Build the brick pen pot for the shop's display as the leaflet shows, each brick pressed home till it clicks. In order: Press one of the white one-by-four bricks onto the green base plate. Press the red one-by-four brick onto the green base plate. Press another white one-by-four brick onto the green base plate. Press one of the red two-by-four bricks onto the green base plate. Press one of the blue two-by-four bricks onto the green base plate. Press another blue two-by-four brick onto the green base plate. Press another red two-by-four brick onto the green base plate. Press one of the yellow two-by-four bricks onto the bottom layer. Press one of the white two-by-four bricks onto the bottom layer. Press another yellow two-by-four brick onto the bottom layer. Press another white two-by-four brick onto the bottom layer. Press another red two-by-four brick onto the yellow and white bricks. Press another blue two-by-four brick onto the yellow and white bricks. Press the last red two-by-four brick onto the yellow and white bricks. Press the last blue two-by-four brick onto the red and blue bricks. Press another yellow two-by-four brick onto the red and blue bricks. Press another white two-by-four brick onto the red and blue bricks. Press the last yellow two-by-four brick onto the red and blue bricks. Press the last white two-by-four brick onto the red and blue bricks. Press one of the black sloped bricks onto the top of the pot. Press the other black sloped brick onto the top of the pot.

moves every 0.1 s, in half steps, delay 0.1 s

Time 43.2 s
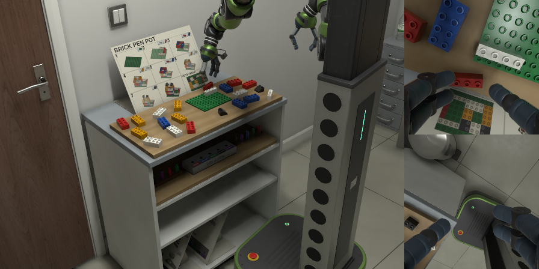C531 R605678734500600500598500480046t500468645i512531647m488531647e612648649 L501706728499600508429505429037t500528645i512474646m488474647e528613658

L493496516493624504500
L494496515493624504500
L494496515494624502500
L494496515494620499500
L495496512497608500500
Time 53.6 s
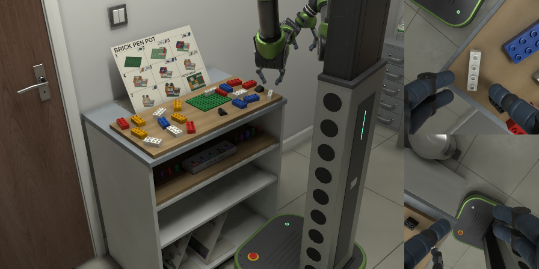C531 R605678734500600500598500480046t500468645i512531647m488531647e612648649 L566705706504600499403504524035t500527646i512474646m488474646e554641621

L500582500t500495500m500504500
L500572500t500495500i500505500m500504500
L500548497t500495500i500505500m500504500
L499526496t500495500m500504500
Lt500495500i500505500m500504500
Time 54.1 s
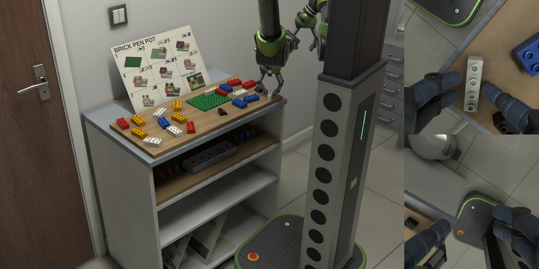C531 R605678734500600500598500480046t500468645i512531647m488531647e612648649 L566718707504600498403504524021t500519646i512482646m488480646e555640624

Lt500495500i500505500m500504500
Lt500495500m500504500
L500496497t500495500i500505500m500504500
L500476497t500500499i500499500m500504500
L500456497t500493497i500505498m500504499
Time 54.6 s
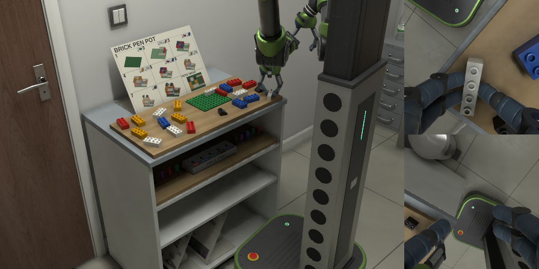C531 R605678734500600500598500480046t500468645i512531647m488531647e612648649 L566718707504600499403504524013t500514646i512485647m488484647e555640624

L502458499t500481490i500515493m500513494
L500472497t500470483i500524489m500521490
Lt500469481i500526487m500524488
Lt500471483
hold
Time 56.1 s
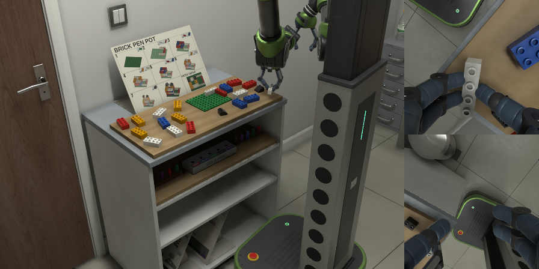C531 R605678734500600500598500480046t500468645i512531647m488531647e612648649 L566712707504600499403504525009t500512644i512486646m488485646e554640622

L409466487499528498500
L375474484496540495500
L351484481496548495500
L340492480496552495500
L337498479496552495500
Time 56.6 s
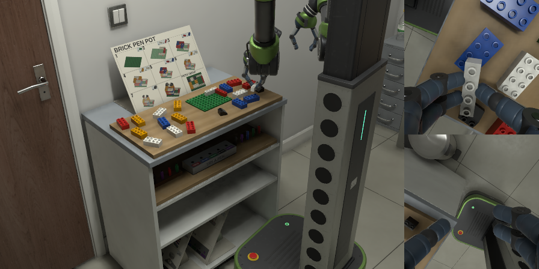C531 R604678734500600500598500480046t500468645i512531647m488531647e612648649 L543707704506600495413508549009t500512644i512486646m488485646e545645613

L340502480498552494500
L358508483498546494500
L384512485499538496500t500473484m500525488
L423512489
hold
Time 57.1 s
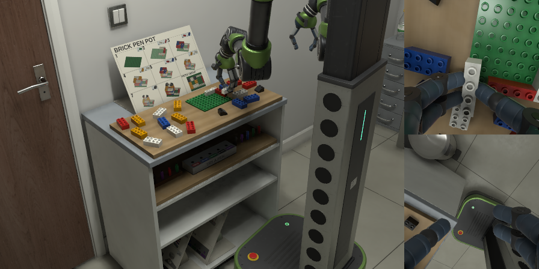C531 R605678734500600500598500480046t500468645i512531647m488531647e612648649 L517709701508599490431513571009t500512644i512486646m488485646e538646609

L483502496501506502500
hold
hold
hold
L500514497
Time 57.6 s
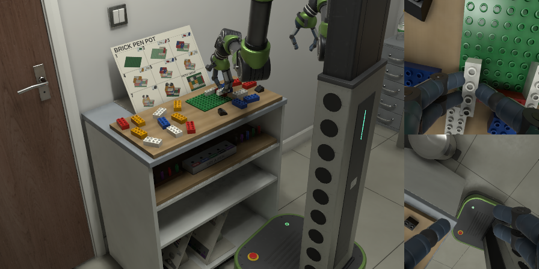C531 R605678734500600500598500480046t500468645i512531647m488531647e612648649 L514709701507599491433512573009t500512644i512486646m488485646e537646608

L502528499500500497500
L502534499
L500532500
L499524498
L499518498
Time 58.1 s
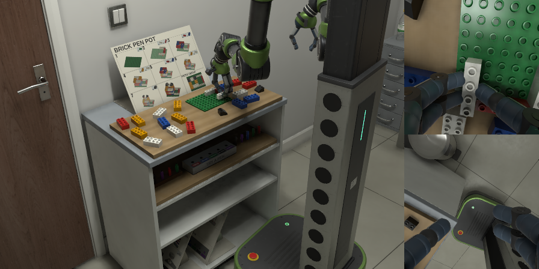C531 R605678734500600500598500480046t500468645i512531647m488531647e612648649 L514715701509599490433513573009t500512644i512486646m488485646e537646609

hold
hold
L500502497
Lt500473485i500526487m500525487
hold
hold
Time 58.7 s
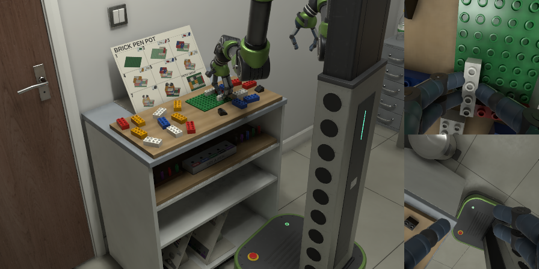C531 R605678734500600500598500480046t500468645i512531647m488531647e612648649 L514716701509599491433513573009t500512644i512486646m488485646e537646610

L500506497
L500512497497500500500
L500516497496500498500
L500520497
L501520494496500498500
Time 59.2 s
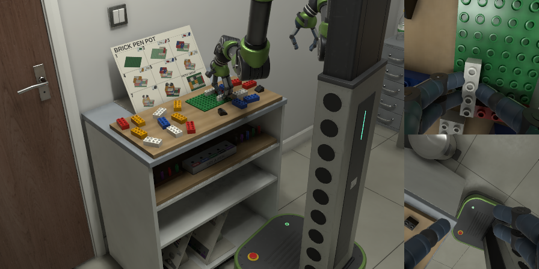C531 R605677734500600500598500480046t500468645i512531647m488531647e612648649 L514717701509599490433514573009t500511644i512486646m488485646e537645611

L501522494
L501522494t500475487i500527486m500526487
Lt500472483i500525488m500524489
hold
hold
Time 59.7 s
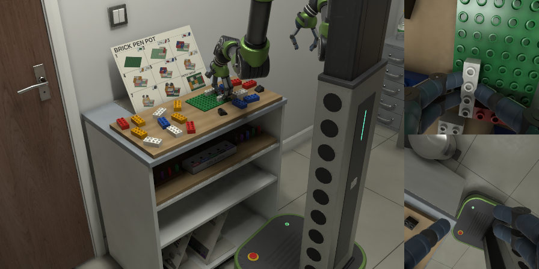C531 R605677734500600500598500480046t500468645i512531647m488531647e612648649 L514718702509599489433515573008t500510643i512485646m488484646e536645612

hold
L502512493t500479489i500520492m500519492
L502504493500500500500t500493497i500507498m500507498
L502498496501500502500t500501500i500499500m500499500
L502496496504500502500t500502500i500498500m500498500
L502494496t500503500i500497500m500497500
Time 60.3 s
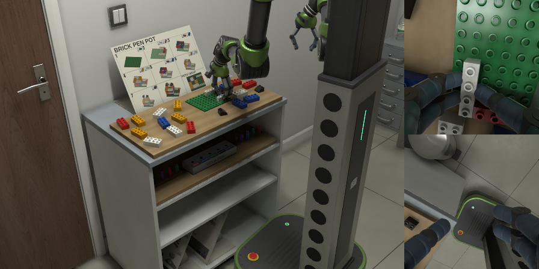C531 R605678734500600500598500480046t500468645i512531647m488531647e612648649 L514717702509599489433515573012t500511643i512483646m488482646e536646611

L502488496t500504500i500497500m500497500
L503472497t500516501i500488500m500488500
L506456508501502502500t500521502i500485500m500485500
L516446541504510502500t500518502i500487500
L530444577505516503500m500493500
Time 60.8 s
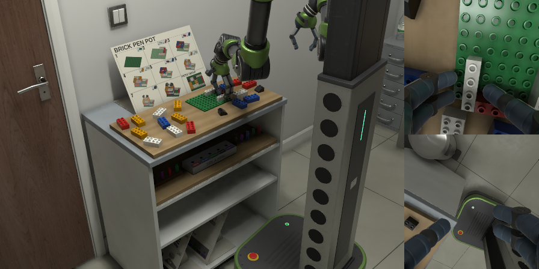C531 R605677734500600500598500480046t500468645i512531647m488531647e612648649 L515713702509599491433513574041t500529644i512471646m488470646e537646610

L541454609507522505500
L550468625507526505500
L552478631509528505500t500501500
L552484631509528505500
L547486617508524504500
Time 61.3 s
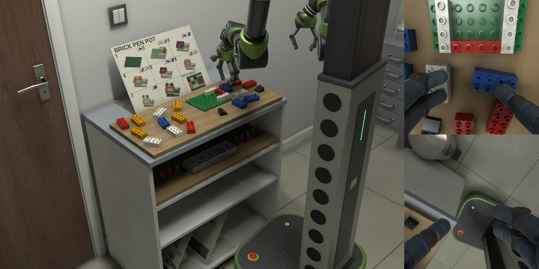C531 R605678734500600500598500480046t500468645i512531647m488531647e612648649 L523706724504600494446508584052t500535645i512466646m488466646e538638629

L539490597507520505500
L527492564
L514494533504508502500
hold
hold
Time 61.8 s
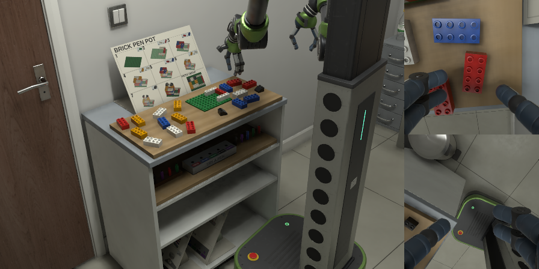C531 R605678734500600500598500480046t500468645i512531647m488531647e612648649 L528705740501600496455504589052t500535645i512466646m488466646e539630641

L500498497502500499500
hold
L500504497t500496500i500504500m500504500
L502532499i500505500
L502562499t500495500m500504500
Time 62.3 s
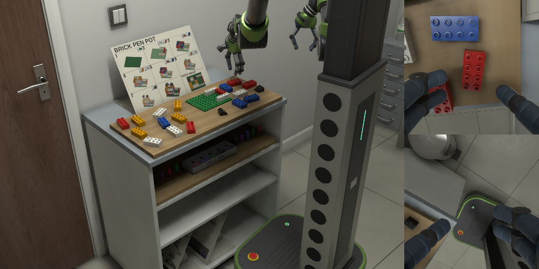C531 R605678734500600500598500480046t500468645i512531647m488531647e612648649 L529705740502600497455504589049t500534645i512467646m488467646e539630642

L503578497t500496500i500505500m500504500
L502572496t500496500i500505500m500504500
L500548497t500496500i500505500m500504500
L500526497t500496500i500505500m500504500
Lt500496500i500505500m500504500
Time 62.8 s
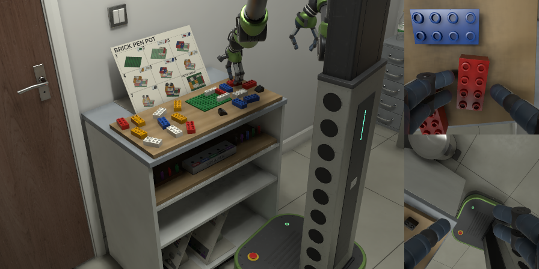C531 R605678734500600500598500480046t500468645i512531647m488531647e612648649 L529717740502600496455504589038t500528645i512474646m488472646e539625647

Lt500496500i500505500m500504500
Lt500496500i500505500m500504500
L500494497t500499500i500500501m500504500
L500474497t500501500i500499500m500504500
L500456497t500499500i500502499m500499500
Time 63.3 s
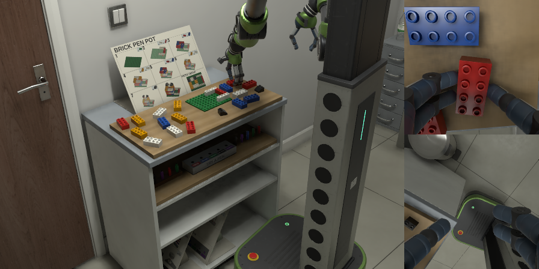C531 R605678734500600500598500480046t500468645i512531647m488531647e612648649 L529718740502600497455504589030t500524645i512478647m488478646e539625648

L500456497t500486496i500511497m500508498
L501472494t500474489i500521493m500517494
Lt500467483i500526489m500525490
Lt500470485i500527489
Li500528488m500526489
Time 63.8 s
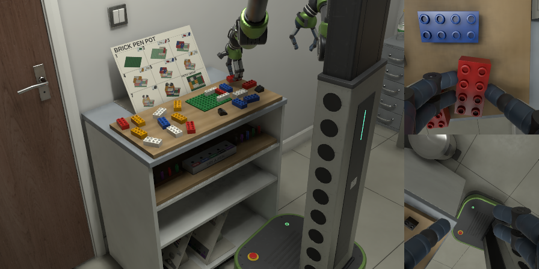C531 R605678734500600500598500480046t500468645i512531647m488531647e612648649 L529712740502600497455503589025t500521644i512479647m488478646e539628644

hold
L499494496
L485482482500496500500
L464468463499492498500
L432468434497486500500
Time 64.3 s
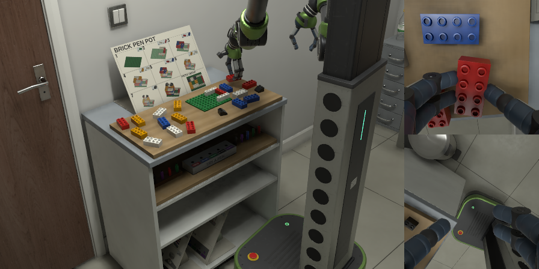C531 R605678734500600500598500480046t500468645i512531647m488531647e612648649 L527710738502600497454504589025t500521644i512479647m488478646e539630641

L406474409496482498500
L388484393496478498500
L381492385496476498500
L380498384494476499500
L383502387494476499500
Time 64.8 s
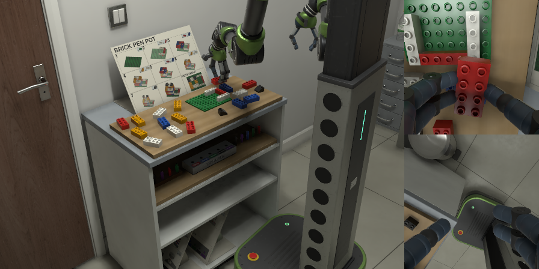C531 R605678734500600500598500480046t500468645i512531647m488531647e612648649 L506707719504600495442506581025t500521644i512479647m488478646e533640624

L396508399494478499500
L414514415497482500500
L444512442497488500500
hold
hold
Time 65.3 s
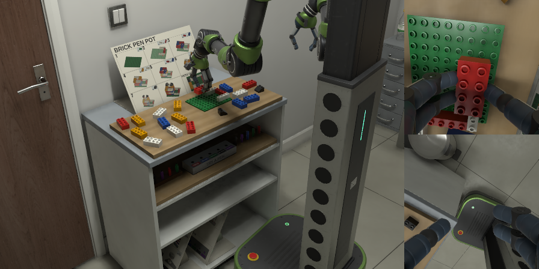C531 R605678734500600500598500480046t500468645i512531647m488531647e612648649 L491709705505600493433508574025t500521644i512479647m488478646e530644615

hold
hold
hold
L500514497
L502528499
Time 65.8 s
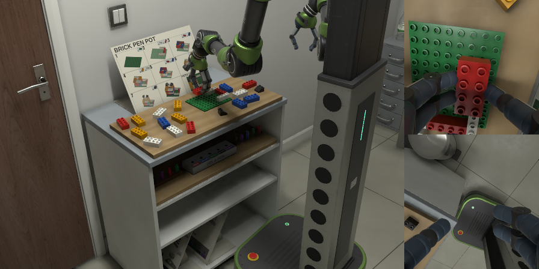C531 R605678734500600500598500480046t500468645i512531647m488531647e612648649 L491710704505600493433509574025t500521644i512479647m488478646e530644614

L502536499
L504532502
L503524500
L503518500
hold
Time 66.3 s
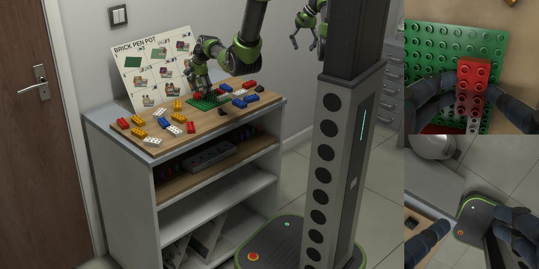C531 R605678734500600500598500480046t500468645i512531647m488531647e612648649 L491716704505600493433509574025t500521644i512479647m488478646e530643616

L500506497
hold
Lt500472487
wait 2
L500508497499500498500
L502514496
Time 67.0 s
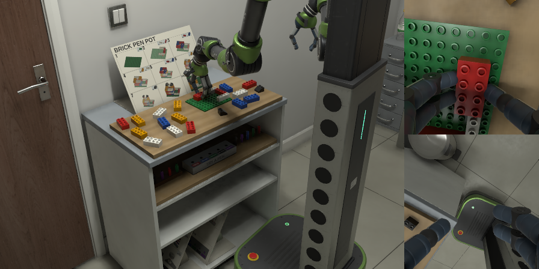C531 R605678734500600500598500480046t500468645i512531647m488531647e612648649 L491716704505600493433509574025t500521644i512479647m488478646e530643616

L501520494497500497500
L501526494497500497500
L501530492
L501532492497500497500
Lt500471486i500527489m500525490
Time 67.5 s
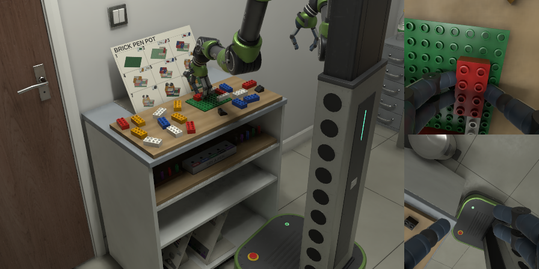C531 R605677734500600500598500480046t500468645i512531647m488531647e612647649 L491717704506600493433510574025t500520643i512478646m488478646e529643617

hold
L502530490
hold
hold
L504530489495500494500
L501532489492500491500
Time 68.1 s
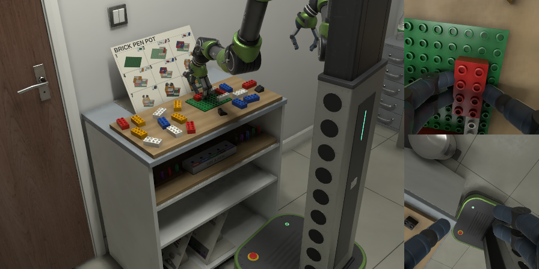C531 R605677734500600500598500480046t500468645i512531647m488531647e612648649 L491717705507599493433510574025t500518642i512477646m488476646e529642617

L501532489492500491500
L503532487494500492500
hold
hold
hold
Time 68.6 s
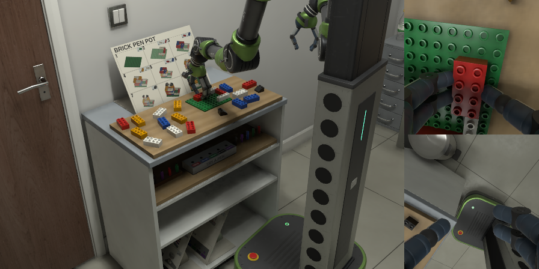C531 R605677734500600500598500480046t500468645i512531647m488531647e612648649 L490718705510599491433514573024t500517641i512476647m488475646e528642619

L504532489492500496500
L504534489488500495500
L504534489488500495500
Lt500476489
hold
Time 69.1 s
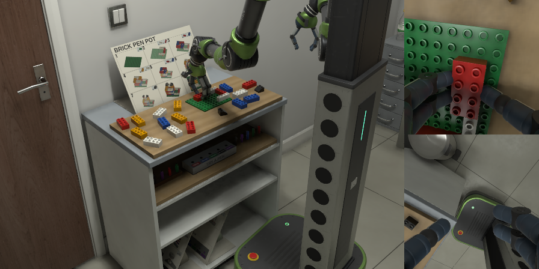C531 R605677734500600500598500480046t500468645i512531647m488531647e612648649 L490718705512598487434517573024t500516640i512475647m488474646e526640622

hold
hold
L505516488498500501500t500488496i500517496m500515496
L507502489501500504500t500499500i500501500m500501500
L507498489505502506500t500501500i500499500m500499500
L506494492510502509500t500502500i500497500m500497500
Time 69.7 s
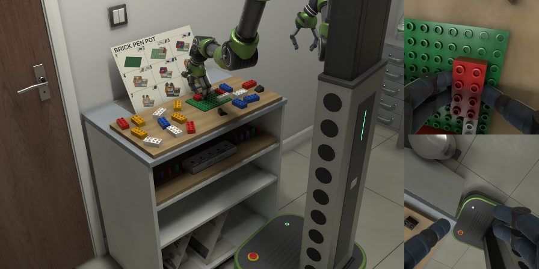C531 R605678734500600500598500480046t500468645i512531647m488531647e612648649 L490718705511599487433517573026t500517641i512474647m488474646e527641620

L506492492510500509500t500503500i500496500m500496500
L505486493509500508500t500507502i500495500m500495500
L503468495t500511504
L503452495t500512504m500499500
L519456476496500495500t500508503
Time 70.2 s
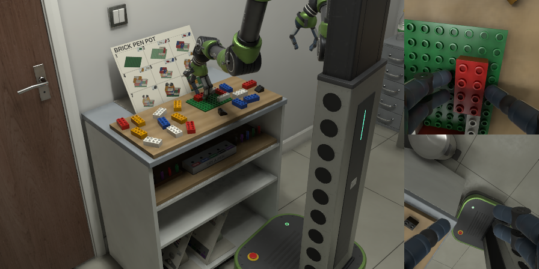C531 R605677734500600500598500480046t500468645i512531647m488531647e612648649 L491715704506600493433509574041t500527643i512469647m488468646e530643615

L535470458492500491500
L535486458491500489500
hold
hold
hold
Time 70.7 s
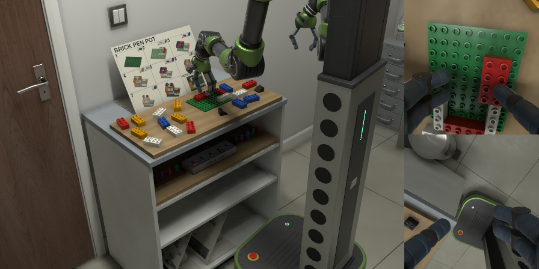C531 R605677734500600500598500480046t500468645i512531647m488531647e612648649 L496710698510599489434515573047t500532645i512468647m488469646e532645611

L502500499
hold
hold
L503504495
L505512493
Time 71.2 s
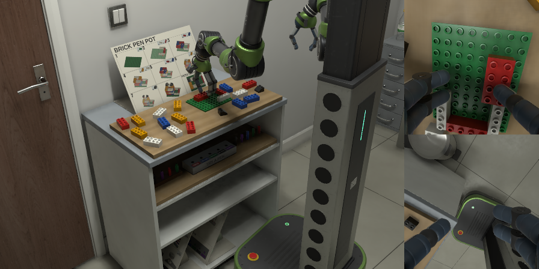C531 R605677734500600500598500480046t500468645i512531647m488531647e612648649 L496710698511599488434516573047t500532645i512468647m488469646e532645611

L505520493
L502524496
L500524497
L500524497
L501528494t500504501
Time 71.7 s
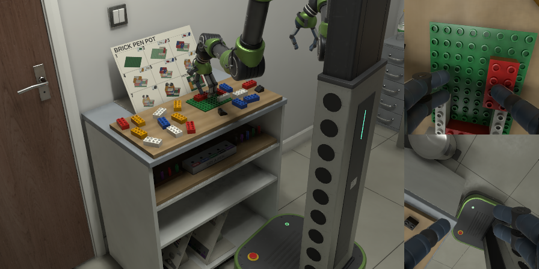C531 R605677734500600500598500480046t500468645i512531647m488531647e612647649 L496713698510599489434515573043t500529644i512468647m488469646e532645611

L501530494t500506502
L502530493496500498500
L504526492t500509503
L505514491t500512503
L505500491t500513504
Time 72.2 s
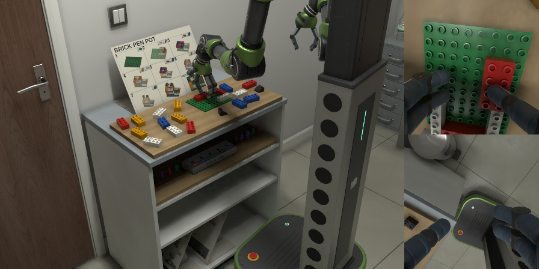C531 R605677734500600500598500480046t500468645i512531647m488531647e612648649 L496713699509599491433512573040t500526643i512468647m488469646e532645610

L506488492t500514504
L503480495t500513503
L500480497t500512502
hold
Lt500503500
